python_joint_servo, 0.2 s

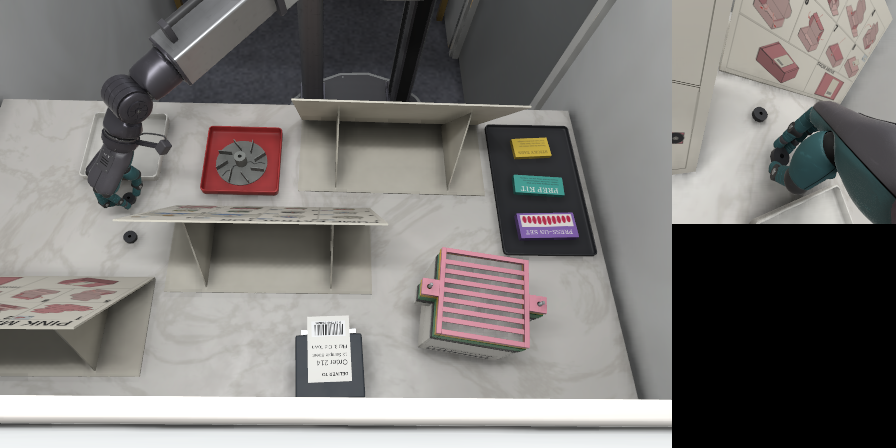R joints 48 79 203 6 -43 -11, 591 -561 39, 0 0 -100, 76 -65 0, 18, tips 15 30 122, 23 62 123, 6 65 123, -8 29 73, -16 31 63. Torso joints 704. Base. Camera 1035 -163 902, -40 4 -92, 4 100 3
arm.servo_j([0.839, 1.387, 0.203, 0.109, -0.750, -0.190])
arm.gripper.move(0.018)
arm.move_thumb(0.015, 0.030, 0.122)
arm.move_index(0.023, 0.062, 0.123)
arm.move_middle(0.006, 0.065, 0.123)
arm.move_ring(-0.008, 0.029, 0.073)
arm.move_little(-0.016, 0.031, 0.063)
torso.move(0.704)
base.move(0.000, 0.000, 0.000)

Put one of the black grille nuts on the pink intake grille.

arm.servo_j([0.839, 1.391, 0.203, 0.109, -0.754, -0.190])
arm.gripper.move(0.003)
arm.move_thumb(0.016, 0.040, 0.119)
arm.move_index(0.023, 0.058, 0.122)
arm.move_middle(0.006, 0.059, 0.121)
arm.move_ring(-0.008, 0.028, 0.069)
arm.move_little(-0.016, 0.030, 0.060)
